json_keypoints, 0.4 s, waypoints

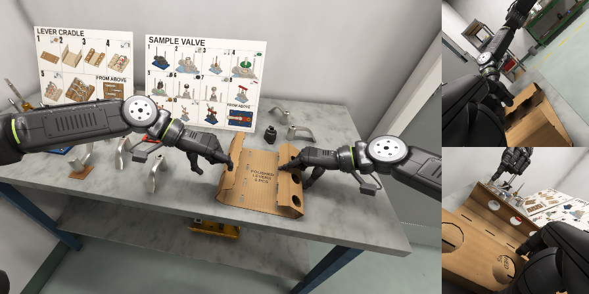R 507 -109 918, 1 40 -92, 22 89 40, 46, tips 20 -1 106, 10 78 107, 5 38 53, -8 36 47, -18 35 43. L 431 90 982, 0 -37 -93, 0 93 -37, 43, tips 12 -2 99, 12 -77 100, 5 -36 62, -8 -33 56, -18 -33 50. Base. Camera 134 16 1349, 71 14 -69, 20 -98 0
{"right": {"points": [505.4, -157.1, 1028.0, 499.6, -138.3, 905.1, 514.0, -79.2, 931.3], "thumb": [19.7, -1.0, 105.9], "index": [10.4, 77.8, 106.6], "middle": [5.0, 37.9, 52.6], "ring": [-8.2, 35.9, 47.1], "little": [-18.3, 35.4, 42.9]}, "left": {"points": [430.3, 134.5, 1093.4, 430.4, 118.7, 970.4, 430.6, 60.7, 993.8], "thumb": [12.5, -1.7, 99.0], "index": [12.2, -77.2, 100.3], "middle": [5.1, -36.5, 62.2], "ring": [-8.1, -33.5, 55.7], "little": [-18.1, -32.7, 49.6]}, "base": [0.0, 0.0, 0.000]}

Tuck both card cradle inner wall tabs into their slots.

{"right": {"points": [504.6, -166.4, 1045.9, 498.8, -147.7, 923.0, 513.1, -88.8, 949.0], "thumb": [19.7, -0.9, 105.9], "index": [10.3, 79.9, 105.7], "middle": [5.0, 37.4, 52.8], "ring": [-8.2, 35.8, 46.8], "little": [-17.9, 35.0, 42.8]}, "left": {"points": [430.4, 134.5, 1093.3, 430.6, 118.4, 970.4, 430.8, 60.8, 993.6], "thumb": [11.6, -2.3, 98.9], "index": [12.5, -76.7, 99.7], "middle": [5.1, -36.5, 62.3], "ring": [-8.2, -33.6, 55.4], "little": [-17.8, -32.7, 50.0]}}
